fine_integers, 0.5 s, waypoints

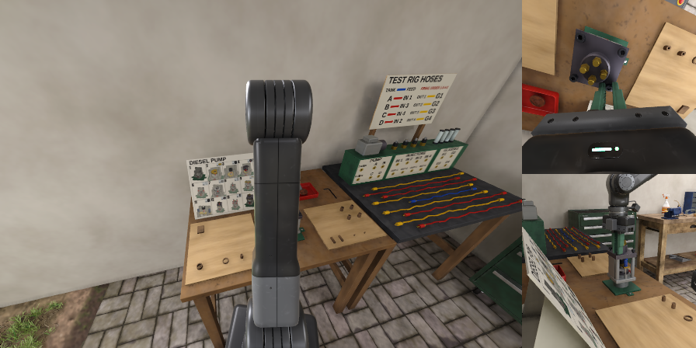R 509 3 162, 0 0 -100, -70 71 0, 12. Base. Camera -80 12 700, 83 11 -55, 13 -99 0
50887,306,16240,-11886,29066,19,1151,0,0,0

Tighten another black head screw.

50875,288,16297,-9258,30018,18,2651,-11,7,0
